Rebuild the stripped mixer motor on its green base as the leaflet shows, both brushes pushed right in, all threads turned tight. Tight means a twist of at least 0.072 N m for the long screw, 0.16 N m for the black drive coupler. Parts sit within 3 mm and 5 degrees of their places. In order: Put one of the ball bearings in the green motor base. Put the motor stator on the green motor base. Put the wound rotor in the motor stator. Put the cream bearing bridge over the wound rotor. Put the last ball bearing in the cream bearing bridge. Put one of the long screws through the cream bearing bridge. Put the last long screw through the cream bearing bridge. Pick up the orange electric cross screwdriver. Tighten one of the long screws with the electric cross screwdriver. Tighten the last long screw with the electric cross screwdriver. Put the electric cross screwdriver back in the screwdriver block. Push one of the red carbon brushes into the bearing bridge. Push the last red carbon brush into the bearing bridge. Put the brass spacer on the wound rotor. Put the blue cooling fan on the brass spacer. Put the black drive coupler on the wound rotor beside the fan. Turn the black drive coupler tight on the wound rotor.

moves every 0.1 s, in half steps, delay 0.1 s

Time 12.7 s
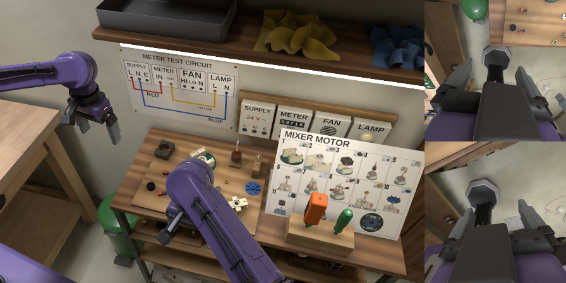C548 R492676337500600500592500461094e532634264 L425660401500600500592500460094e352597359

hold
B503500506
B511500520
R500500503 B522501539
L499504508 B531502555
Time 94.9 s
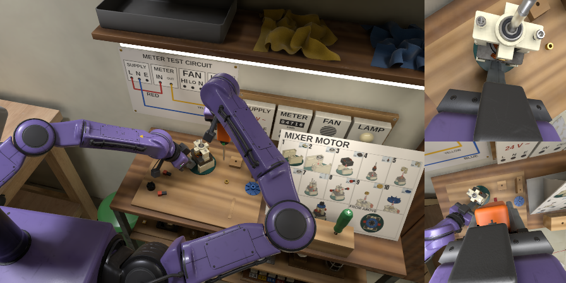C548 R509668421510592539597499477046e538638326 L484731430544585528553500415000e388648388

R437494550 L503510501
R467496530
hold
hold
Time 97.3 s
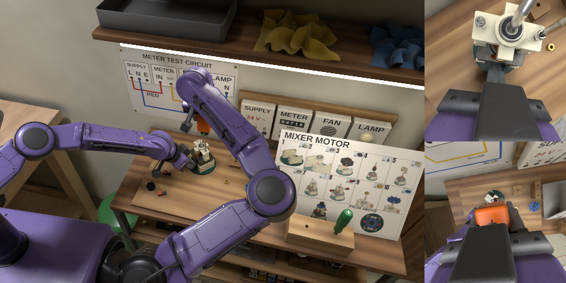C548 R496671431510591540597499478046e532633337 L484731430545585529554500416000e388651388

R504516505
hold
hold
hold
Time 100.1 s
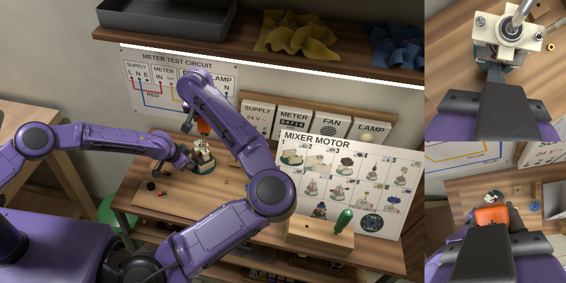C548 R496672431509591540598500478046e532634337 L484731430545585529554500416000e388651388

hold
hold
hold
hold
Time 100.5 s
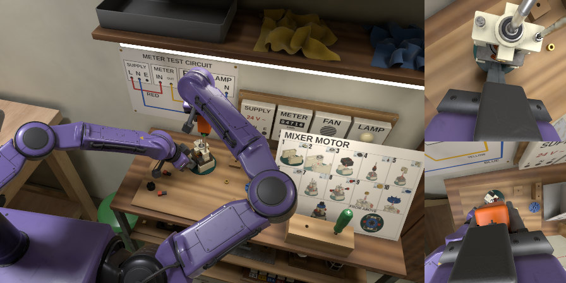C548 R496672431509591540598500480046e532634337 L484731430545585529554501416000e388651388

R502512504
R502500504
R503488503
R503478501
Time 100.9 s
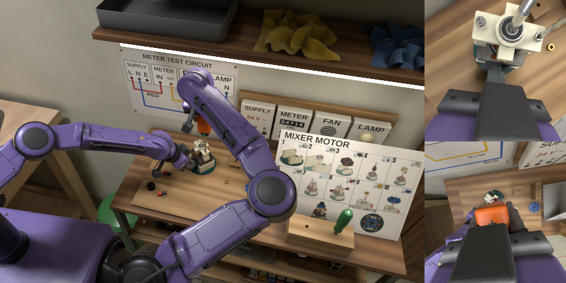C548 R496672431509591540598499479046e532634337 L484731430545585529554500416000e388651388

R503472501
hold
hold
R500498500
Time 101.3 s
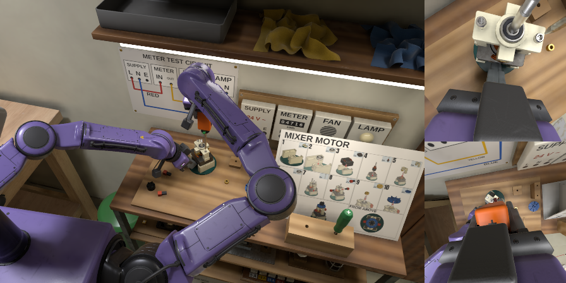C548 R497668431509591540597500478046e532632337 L485731430545585529554500416000e388651388

hold
hold
hold
hold
hold
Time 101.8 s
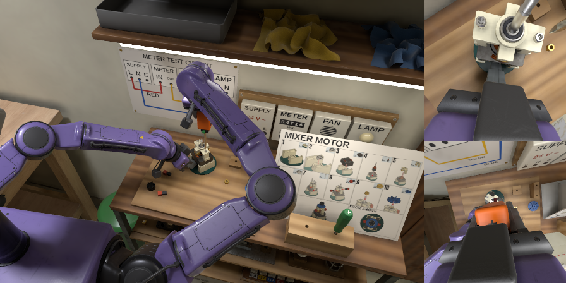C548 R497668431509591540597500478046e531632337 L485731430545585529554500416000e388651388

R501502502
hold
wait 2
R480500509
R462500519
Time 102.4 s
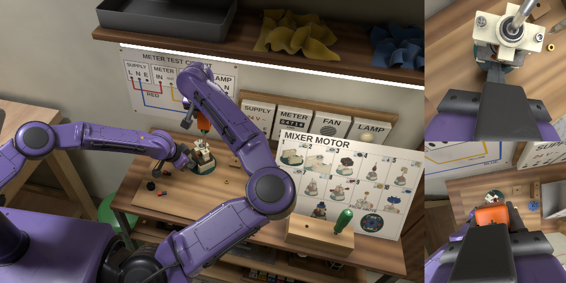C548 R496668431509591540597500478046e531632337 L485731430545585529554500416000e388651388

R452502541e468488547
R459502560
R477502562
R495504553
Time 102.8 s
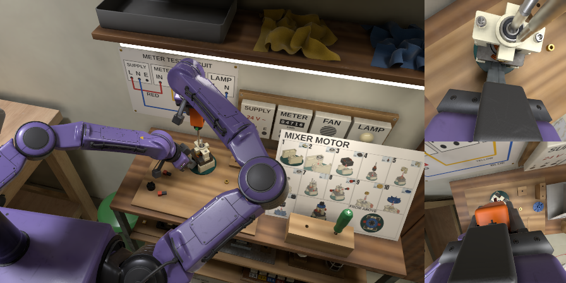C548 R490669437510591539597499477046e527630344 L485731430545585529554500416000e388651388

R506508533
R506514515
R504518505
R501520502
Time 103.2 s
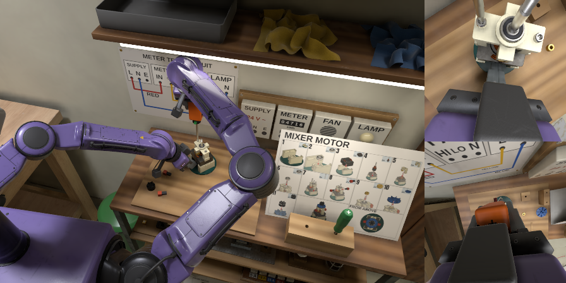C548 R489670443509591540597500478046e524630348 L485731430545585529554500416000e388651388

R501518502
hold
hold
hold
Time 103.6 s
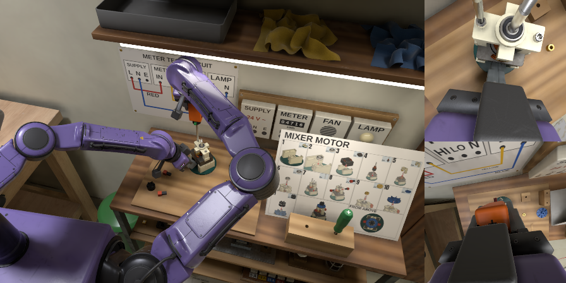C548 R489671443510591541597499478046e524630348 L485731430545584529554500416000e388651388

hold
R504518505
hold
hold
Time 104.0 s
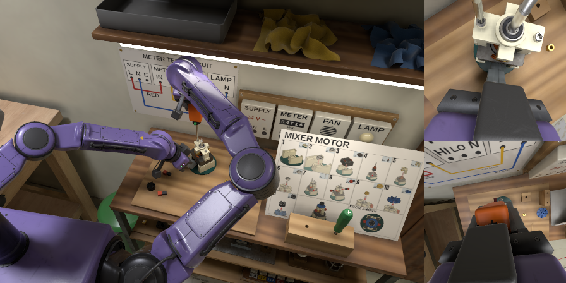C548 R489671443510591541597499478046e524630348 L485731430545584529554500416000e388651388

R502518504
hold
R502518504
hold
